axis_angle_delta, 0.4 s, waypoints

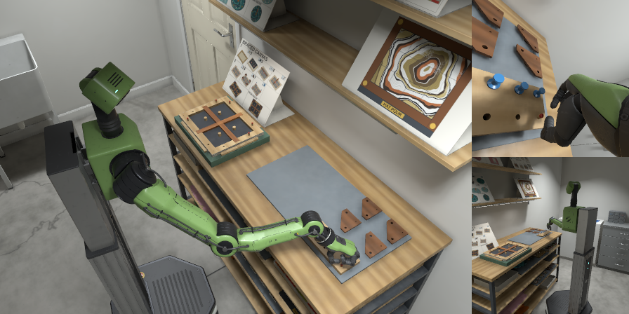R 651 -478 49, -4 -27 -96, 92 -39 7, 9, tips 18 30 106, 18 64 108, 6 43 74, -10 40 66. Base. Camera 106 -1050 1294, 22 68 -70, 93 -36 -6

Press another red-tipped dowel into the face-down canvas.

position: 0.0 0.1 -2.4; rotation: -0.08 -0.02 1.00 1.1; gripper: 0.9; thumb: 0.0 0.0 0.0; index: 0.0 0.0 0.0; middle: 0.0 0.0 -0.1; ring: 0.0 0.0 -0.1
